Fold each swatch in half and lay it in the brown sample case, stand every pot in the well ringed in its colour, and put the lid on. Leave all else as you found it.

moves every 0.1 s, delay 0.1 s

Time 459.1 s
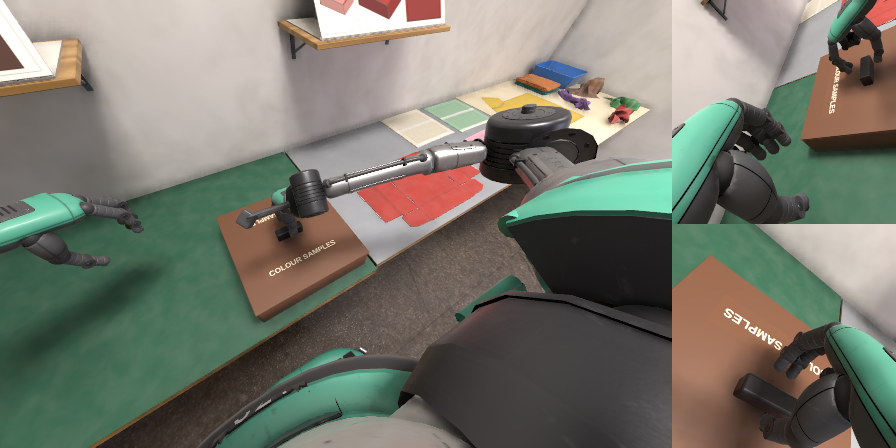C552 R476614335499600500449499586044t515517624i524576625m506576625r490540566l479539559e571548327 L414583302512597523456526414050t515486624i521421626m504421625r487421622l472418609e386562190 E470548

R507472504502493501500
R514472508502491501500
R520473512502490501500
R524476515502490502500
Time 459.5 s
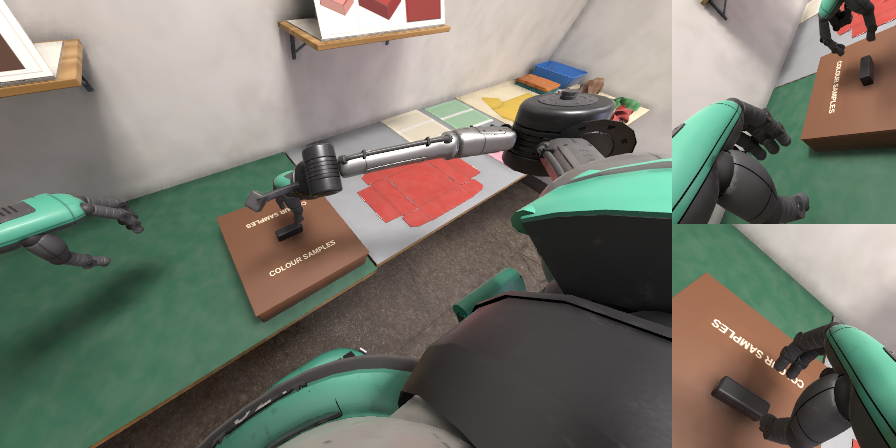C552 R479604337498600502440497580044t515517624i524576625m506576625r490540566l479539559e578542325 L414583302512597523456526414050t515486624i521421626m504421625r487421622l472418609e386562190 E470548

R525480515502491502500
R525483515502491502500
R525486516501492501500
R526488516501492501500
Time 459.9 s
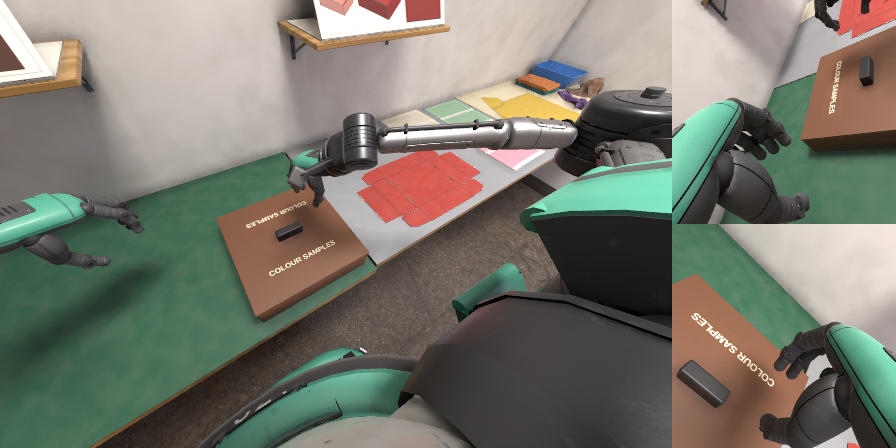C552 R489596344495600505430493571044t515517624i524576625m506576625r490540566l479539559e592538317 L414583302512597523456526414050t515486624i521421626m504421625r487421622l472418609e386562190 E470548

R526490516501493501500
R525492516501494501500
R523495515501494501500
R521497513501495501500
